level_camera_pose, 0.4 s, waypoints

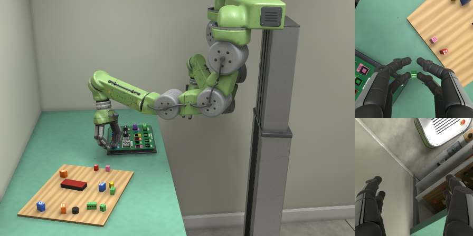R 100 762 2021, 0 100 0, -54 0 -84, 126, tips 18 -74 147, 18 74 147, -18 74 147, -18 -74 147. L -256 728 1539, 15 97 -20, -78 -1 -62, 10, tips 18 13 146, 18 -13 147, -18 -14 147, -18 14 147. Base. Camera 805, 1 37 93, 100 -2 0
R525690755500600500446500416126t500500500i500500500m500500500r500500500 L436682635515597480422499438010t500500500i500500500m500500500r500500500 B500500500

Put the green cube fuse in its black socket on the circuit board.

R525691755 L456683661525597496482500402010m500503499r500497499
